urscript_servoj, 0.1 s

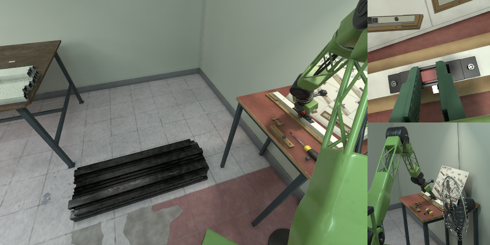R joints -2 41 106 -74 26 -65, 931 -63 899, 40 -40 -82, -71 -70 -1, 21. Torso joints 596. Camera 12 231 1519, 63 31 -71, 44 -90 0
servoj([-0.0432, 0.7231, 1.8562, -1.2973, 0.4482, -1.1291])
rq_move(202)
set_torso([0.596])

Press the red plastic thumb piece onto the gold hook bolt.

servoj([-0.0423, 0.7246, 1.8540, -1.2835, 0.4485, -1.1453])
rq_move(254)
set_torso([0.595])
